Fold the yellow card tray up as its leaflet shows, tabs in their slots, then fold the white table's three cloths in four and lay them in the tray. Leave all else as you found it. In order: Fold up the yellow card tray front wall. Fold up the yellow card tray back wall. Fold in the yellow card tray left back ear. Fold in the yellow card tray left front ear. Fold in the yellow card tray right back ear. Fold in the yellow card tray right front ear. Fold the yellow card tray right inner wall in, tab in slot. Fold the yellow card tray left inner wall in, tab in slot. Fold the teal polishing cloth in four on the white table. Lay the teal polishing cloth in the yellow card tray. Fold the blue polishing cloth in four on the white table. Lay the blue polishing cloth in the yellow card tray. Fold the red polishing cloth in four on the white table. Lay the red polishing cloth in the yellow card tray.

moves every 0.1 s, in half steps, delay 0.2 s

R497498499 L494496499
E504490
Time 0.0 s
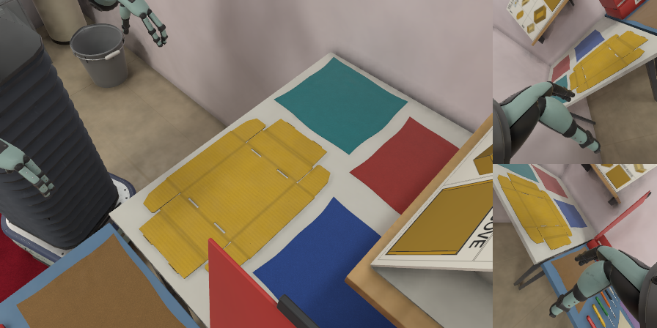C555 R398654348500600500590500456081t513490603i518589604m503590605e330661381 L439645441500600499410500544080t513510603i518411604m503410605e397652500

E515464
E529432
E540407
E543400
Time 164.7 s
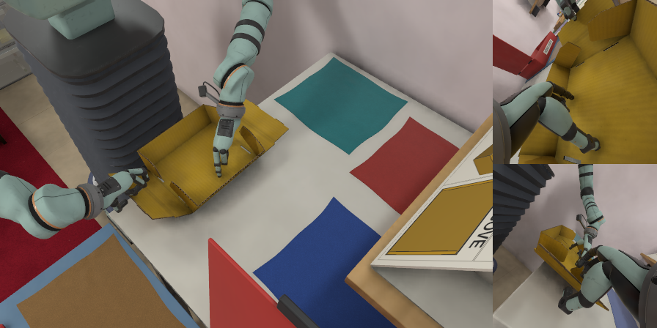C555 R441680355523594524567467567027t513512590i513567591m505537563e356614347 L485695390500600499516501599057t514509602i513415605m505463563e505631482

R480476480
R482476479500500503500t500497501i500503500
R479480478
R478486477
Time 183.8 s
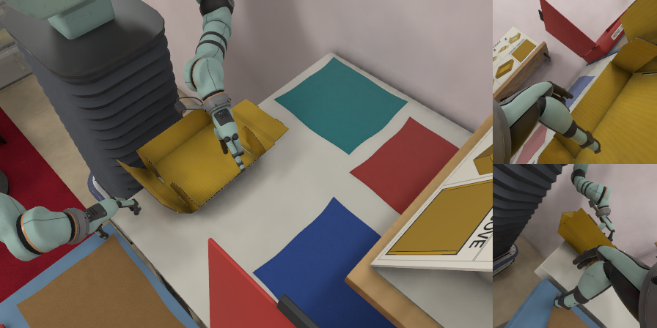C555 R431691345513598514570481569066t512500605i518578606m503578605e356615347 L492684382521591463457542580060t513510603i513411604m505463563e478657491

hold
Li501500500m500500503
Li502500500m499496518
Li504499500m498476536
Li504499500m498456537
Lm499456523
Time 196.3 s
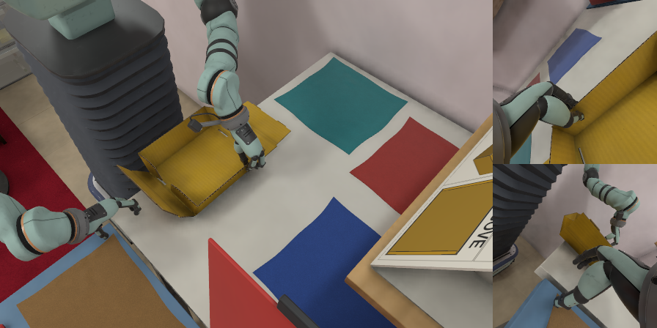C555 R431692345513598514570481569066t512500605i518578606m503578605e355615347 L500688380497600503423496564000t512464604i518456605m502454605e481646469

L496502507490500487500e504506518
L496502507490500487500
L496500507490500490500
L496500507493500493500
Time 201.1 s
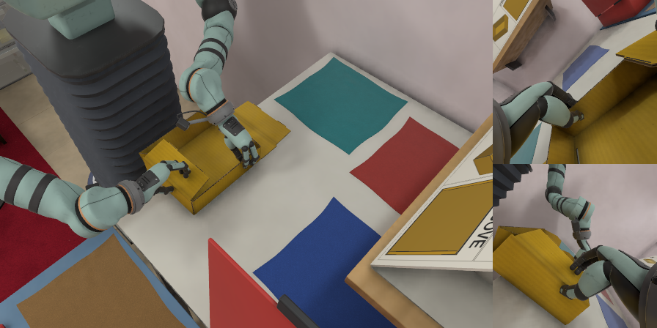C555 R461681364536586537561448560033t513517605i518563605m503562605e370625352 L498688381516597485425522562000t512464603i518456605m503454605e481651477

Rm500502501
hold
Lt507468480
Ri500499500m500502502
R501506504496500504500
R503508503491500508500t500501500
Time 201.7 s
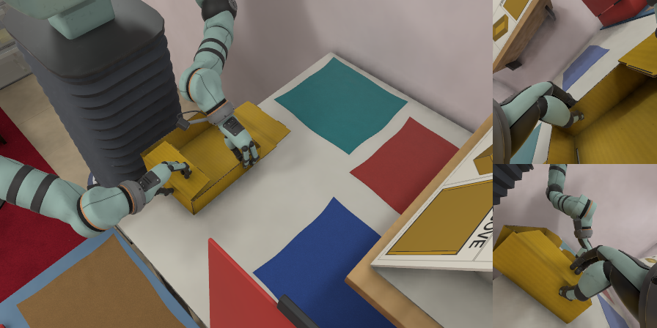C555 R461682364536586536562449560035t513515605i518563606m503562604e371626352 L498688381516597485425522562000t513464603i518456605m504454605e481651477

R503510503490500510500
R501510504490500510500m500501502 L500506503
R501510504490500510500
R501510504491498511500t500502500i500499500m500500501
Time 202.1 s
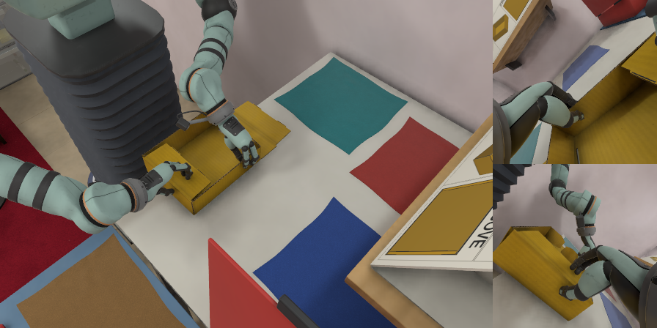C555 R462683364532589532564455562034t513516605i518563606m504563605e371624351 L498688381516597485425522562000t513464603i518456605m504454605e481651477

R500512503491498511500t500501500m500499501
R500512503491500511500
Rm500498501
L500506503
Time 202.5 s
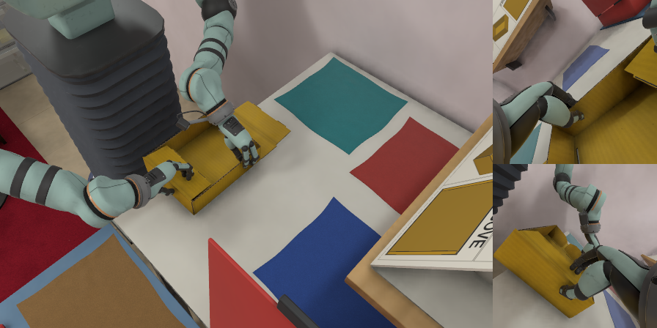C555 R462683364527593527566462565033t513517605i518562606m504563605e373622350 L498688381516597485425522562000t513464603i518456605m504454605e481651477

Rm500497501
R499514501
hold
R497510500499500501500
R497506500t500499499i500500499
R497502500501500501500t500499500
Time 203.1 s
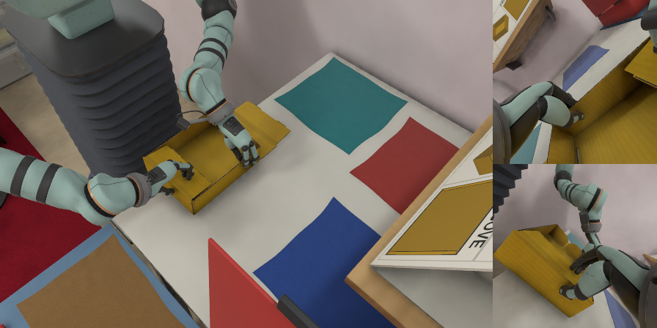C555 R462683364526593526566463565033t513517605i518562606m504563605e373621350 L498688381516597485425523562000t513464603i518456605m504454605e481651477

R497500500503498500500
R497498500i500501500
R499496501501500499500m500497500
R499496501
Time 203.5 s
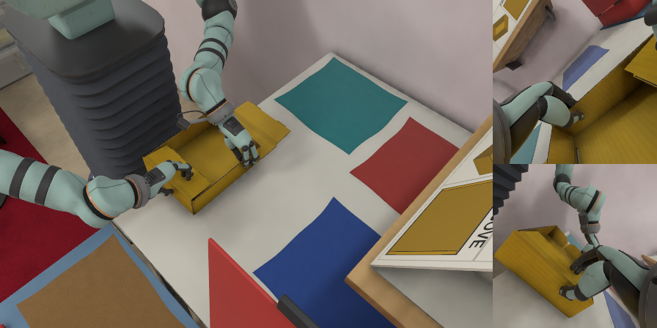C555 R462683364527592528565461565034t513516605i518562605m503563606e373621350 L498688381516597485425522562000t513464603i518456605m504454605e481651478

hold
hold
Rm500499499
R499502501
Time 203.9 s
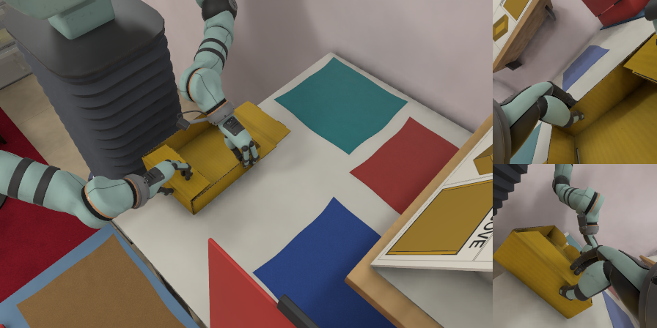C555 R462682364528592528565460565033t513516605i518562605m503562606e372621350 L498688381516597485425522562000t513464603i518456605m504454605e481651478

R499504501497500503500
R499506501i500500501 L500504503
R499508501499500504500 L500502503
R500508503499500504500t500501500i500501500m500499500
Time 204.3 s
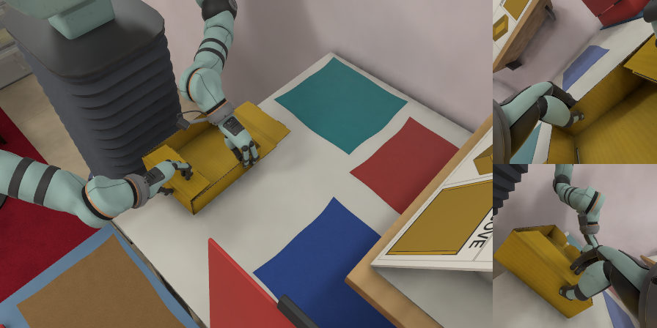C555 R462682364527592528565461565034t513516605i518563605m503563605e372621350 L498688381516597485425522562000t513464603i518456605m504454605e481651478

R500510503497500503500i500499500m500497500 L501500501
R499510501496500504500
R499508501
Rm500497501
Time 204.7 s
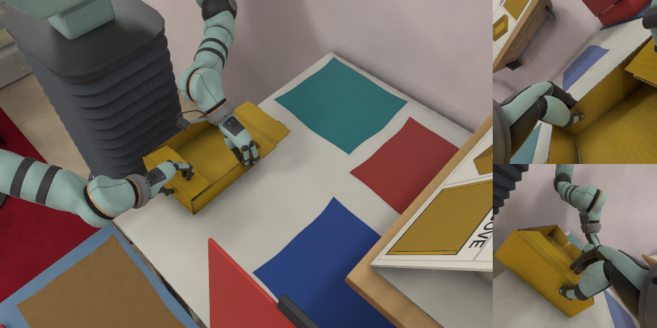C555 R462683364526593527566462565034t513517605i518563605m503563605e373621350 L498687381516598485425522562000t513464603i518456605m504454605e481651478

Rm500496501
hold
Lt505475487i498522488m501512493
Lt502491497i499508497m500504498
Lt500501500i500499500m499500500
Rm501496500 Lt500501500i500499500m499499500
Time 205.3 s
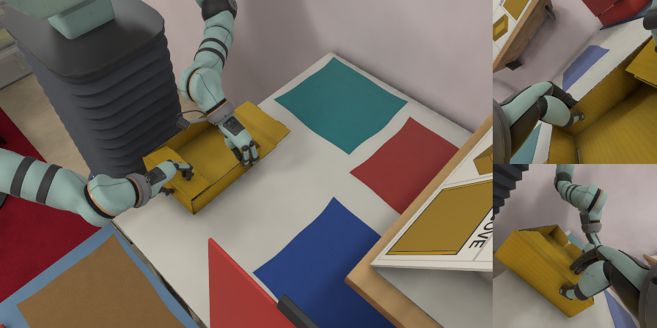C555 R462683364526593526566463565033t513517605i518562606m503563605e373621350 L498687381516597485425522562000t513465604i518456605m505454605e481651477

Lt500501500i500499500m500498500
Lt500502499i500498499m500498499
Rm500495500 Lt500505499i500494499m500495499
Lt500513500i500488499m500490500
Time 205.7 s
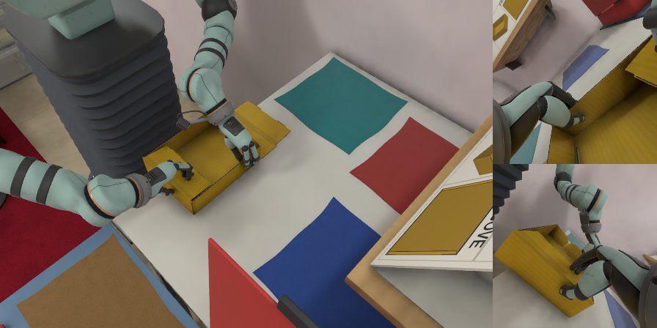C555 R462683364526593526566463565033t513517605i518562606m504563605e373621350 L498688381516598485425522562002t513467604i518454606m504452606e481651477

Li500489500
Lt500508501
hold
hold
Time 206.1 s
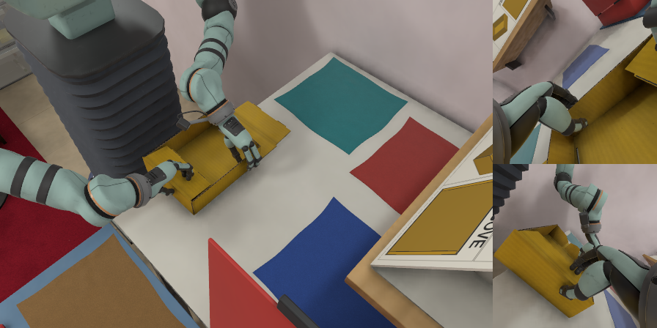C555 R462683364526593526566463565033t513517605i518562606m504563605e373621350 L498688382516598485425522562023t513478604i518443605m504443605e481651477

L499496501t500501500i500499500m500498500
L500490500501502501500
Rm500494501 L501484501503502503500t500502500i500498500
L501482501504500501500
L500482500504500501500t500502500i500498500m500498500
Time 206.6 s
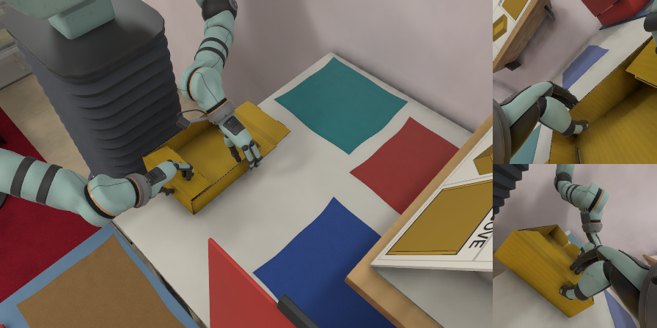C555 R462683364526593526566463565033t513517605i518562606m504563605e373621350 L498687381515598486425521563027t513480604i518441605m504440605e481651477

Rm500495500 L500484500503500503500t500502500
L500484500503500503500
Rm500495499 L496482504504500504500
L490480507504500504500t500501500i500499500m500499500
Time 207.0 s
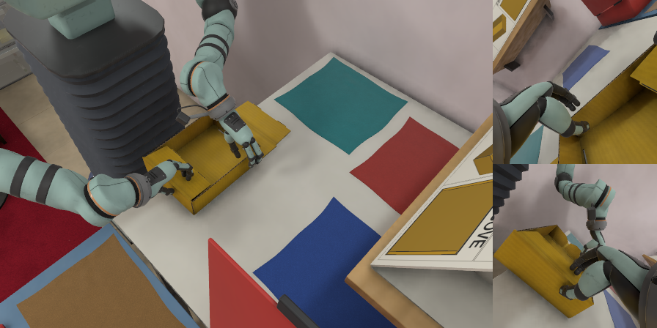C555 R462683364526593527566463565033t513517605i518562606m503562606e373621350 L498683382514598488425518563031t512482604i518438605m504438605e481650476

L489480508506500506500e506496497
L486482511506500506500e511492497
L474488517507500507500e507496502
L461494524508500511500e501500504
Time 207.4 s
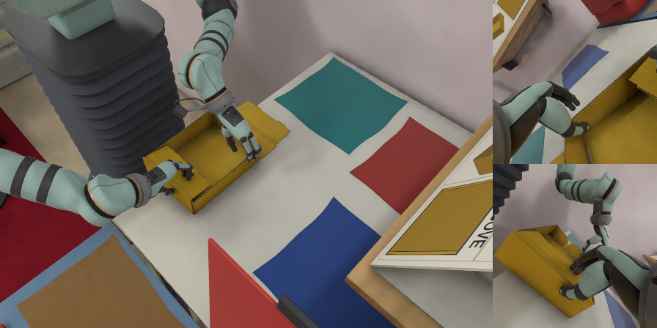C555 R462683364526593527566463565033t513517605i518562606m503562605e373621350 L496679383510599492424513564033t512483604i518438605m504438605e481650476

L454498528508500511500e501502504
L452498528510500510500e500502503
L454496528511498511500e497500500
L454496528511498511500e497500500
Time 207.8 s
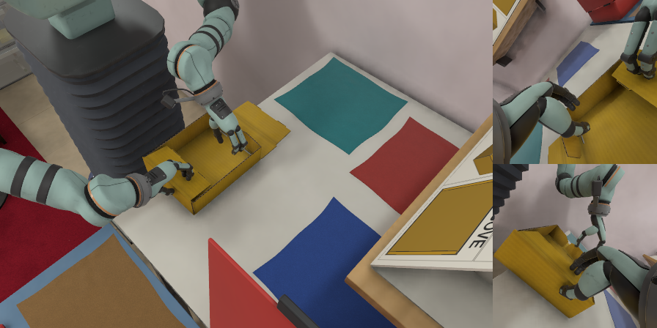C555 R462683365526593527566463565033t513517605i518562606m503562605e373621350 L487679388503600497423504564033t512483604i518437605m504437605e482650477

L453498526510500513500e497502500
L453498526510500513500e499502499
L453496526511500511500e497500497
L454496528511500511500e497500497
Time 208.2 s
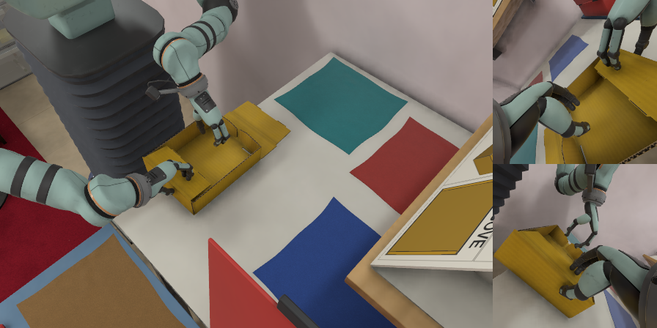C555 R462683364526593527566463565033t513517605i518562606m503562605e373621350 L477678394494600505423493564033t512483604i518437605m504437605e481651477

L463498525507498510500e501500501
L473500524507498507500e499504504
L477500522506500506500
L478502521506500506500i500499500
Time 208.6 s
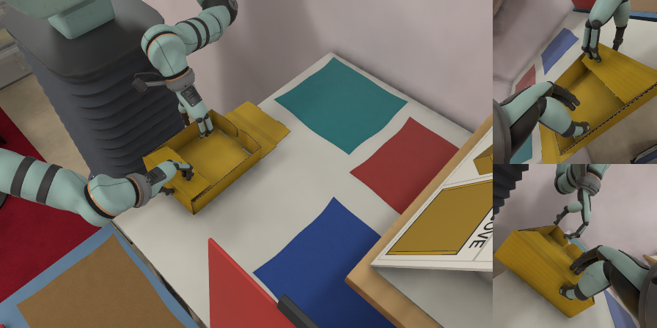C555 R462683364526593527566463565033t513517605i518562606m503562605e373621350 L468678400487599511424483562033t512483604i518437605m504437605e481651478

Rm501494500 L484508515504500504500i500501500
L491512508504500504500m500501500
L497514506t501496500i500502500m500502500
Rm500494499 L497514506503500503500t500498500
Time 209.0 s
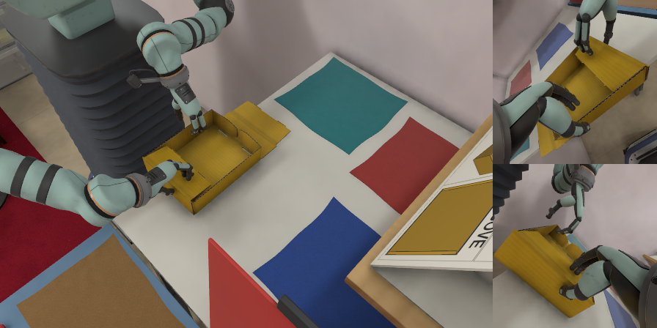C555 R462683364526593526566463565033t513517605i518562606m504562605e373621350 L463680404483598514424478562033t512483604i518438605m504437605e479653479

L499514504t501494499i500503500m500502499
L499516501t501485496i499509498m500506498
L499518501t500501500i500500501m499500500
L500518500t501491498i500506499m500504499
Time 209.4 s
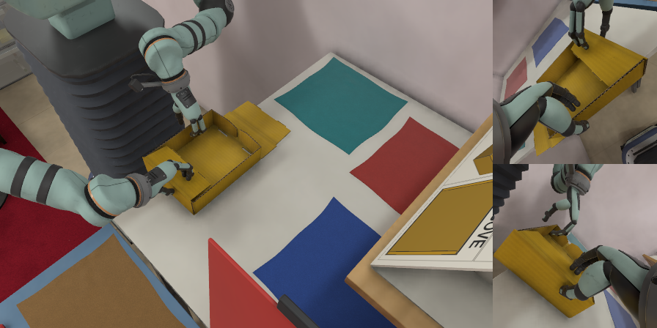C555 R462683364526593526566463565033t513517605i518562606m504562605e373621350 L463683405482597516425476561026t513479604i518440605m504440605e479653480

L500510500t499507502i500497501m500499501
hold
Li500497501
hold
